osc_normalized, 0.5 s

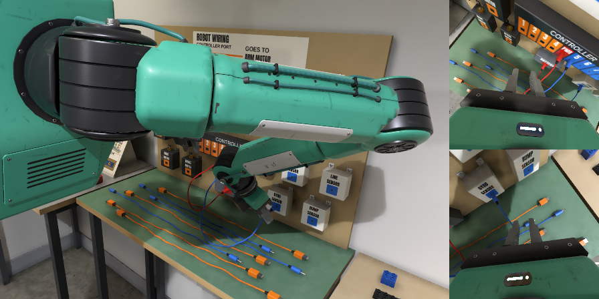R 538 -219 915, 53 -21 -82, -38 -92 -1, 21. L 549 68 1034, 55 22 -80, 37 -93 0, 26. Base. Camera -146 -589 1385, 75 57 -35, 62 -79 5

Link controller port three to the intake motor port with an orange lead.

[-0.237, -0.181, -0.064, -0.014, 0.000, -0.545, 0.54, -0.279, 0.441, -0.202, -0.007, 0.003, 0.543, 0.53, 0.000, 0.000, 0.000]
